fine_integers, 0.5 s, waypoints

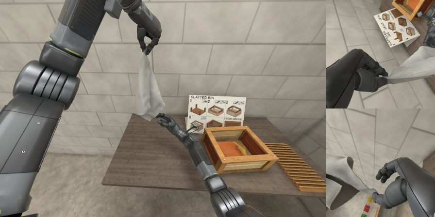R 557 55 255, -19 88 44, 98 21 0, 30, tips 15 24 124, 23 69 125, 6 69 125, -10 40 66, -21 39 60. L 555 92 612, 56 29 -78, -22 96 20, 0, tips 15 -39 125, 24 -51 126, 2 -47 125, -10 -43 56, -22 -42 51. Base. Head 3 35. Camera 83 5 672, 81 4 -58, 5 -100 0
55666,5462,25498,-7489,-9296,-12148,2964,1493,2432,12397,2345,6886,12500,620,6904,12532,-981,4015,6615,-2139,3907,5985,55524,9208,61189,-1958,24830,3437,0,1547,-3899,12518,2358,-5100,12595,229,-4686,12507,-1010,-4265,5602,-2182,-4176,5106,0,0,0,498,6180

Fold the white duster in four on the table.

54876,8996,27114,-7589,-9215,-12173,2987,1503,2409,12399,2348,6892,12552,592,6946,12484,-989,4025,6560,-2117,3916,5986,55519,9205,61201,-1946,24829,3452,0,1722,-6246,11588,2008,-3786,12061,509,-3824,11981,-1022,-4288,5569,-2140,-4165,5130,-2,-3,0,522,6174
